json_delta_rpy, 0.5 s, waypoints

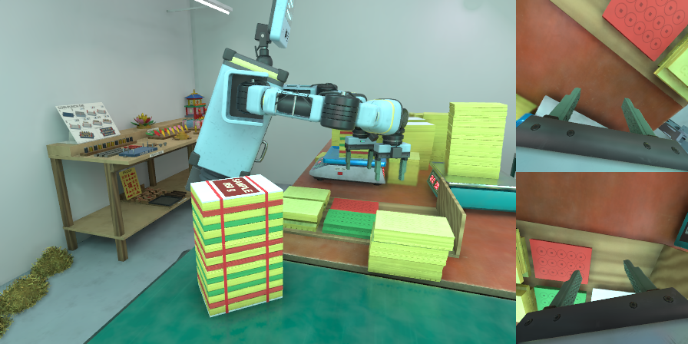R 539 -259 124, 0 -3 -100, 100 8 0, 76. L 470 -104 123, 0 1 -100, -100 -8 0, 75. Base. Camera 120 -1386 464, -4 96 -27, 100 4 -2

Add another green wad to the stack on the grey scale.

{"right": {"position": {"x": -0.6, "y": -2.3, "z": 0.1}, "rotation": {"roll": 0.0, "pitch": 0.0, "yaw": 0.4}}, "left": {"position": {"x": -1.1, "y": -1.9, "z": 0.3}, "rotation": {"roll": 0.1, "pitch": 0.0, "yaw": -0.1}}, "base": {"forward": -9.5, "left": -35.5, "turn_left": -13.3}}
